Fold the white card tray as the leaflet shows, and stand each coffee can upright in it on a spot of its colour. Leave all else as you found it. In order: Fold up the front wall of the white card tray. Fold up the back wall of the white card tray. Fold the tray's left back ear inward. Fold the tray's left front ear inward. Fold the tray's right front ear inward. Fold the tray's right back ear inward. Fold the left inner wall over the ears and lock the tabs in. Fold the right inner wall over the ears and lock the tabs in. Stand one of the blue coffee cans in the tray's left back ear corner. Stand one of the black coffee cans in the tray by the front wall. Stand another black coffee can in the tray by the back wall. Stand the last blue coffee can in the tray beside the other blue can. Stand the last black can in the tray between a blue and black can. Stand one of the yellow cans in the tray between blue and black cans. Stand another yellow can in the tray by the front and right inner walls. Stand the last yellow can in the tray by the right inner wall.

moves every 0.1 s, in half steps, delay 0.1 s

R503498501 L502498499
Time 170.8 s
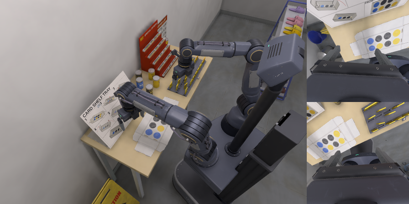C551 R543703450500600500577500564110e621646443 L476713392500600500577500564110e538648345

E490498
E465493
R503500498 E433487
E408482
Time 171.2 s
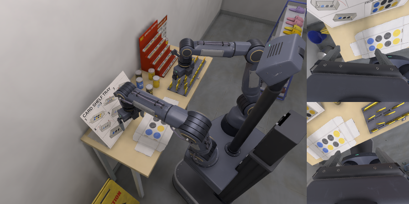C551 R543703450500600500577500564110e621646443 L476713392500600500577500564110e538648345

E402480
E418483
E449490
hold
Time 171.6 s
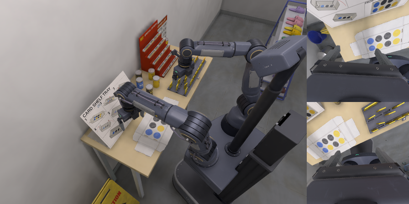C551 R543703449500600500577500564110e621646443 L476713392500600500577500564110e538648345

hold
hold
hold
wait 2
B500501501
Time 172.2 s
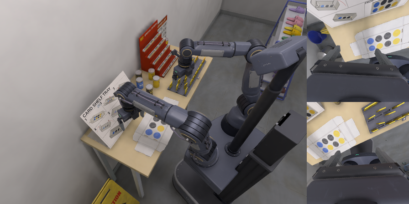C551 R543703450500600500577500564110e621646443 L476713392500600500577500564110e538648345

B503508510
L503498499 B507519526
B511531543
B514540554
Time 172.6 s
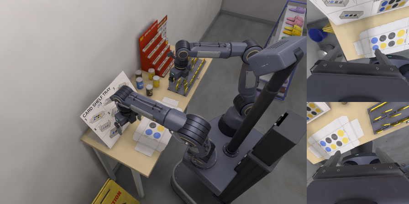C551 R532703442500600500572500569110e609646441 L468712380500600500572500569110e534648337

B516547563
R500498497 B516550567
B515548565
B513542557
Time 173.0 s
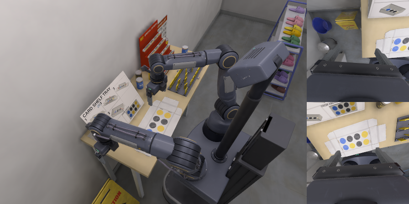C551 R497703413501600500556500583110e578646431 L450713338500600500556500583110e524648314

B511533546
B507521529
B503509513
hold
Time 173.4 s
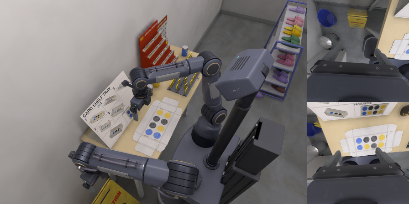C551 R488703402501600500549499587110e564646424 L446713324500600500549499587110e521648302

hold
hold
hold
hold
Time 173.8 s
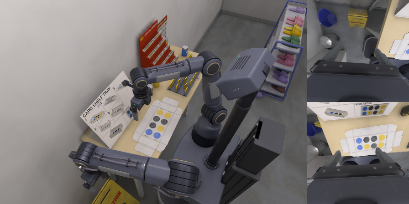C551 R488703402501600500549500587110e564646424 L446713324500600500549500587110e521648302

hold
hold
R517514519500500500460 L522510503511500494460
R533528543502500499460 L542522503521500489460
R545538559502498499460 L552526503525500486460
